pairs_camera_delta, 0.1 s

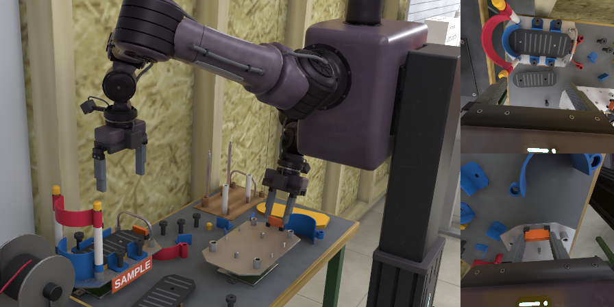R 124 169 1512, -24 97 4, 83 23 -50, 43. L -236 51 1229, -5 94 34, 54 -26 80, 110. Base. Camera 760, 5 -94 -34

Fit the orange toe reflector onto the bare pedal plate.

R: position x=+1 y=+1 z=+1 rotation rx=+0.1 ry=+0.1 rz=-0.1 grip=-10 | L: position x=+0 y=+0 z=+0 rotation rx=+0.1 ry=+0.0 rz=+0.0
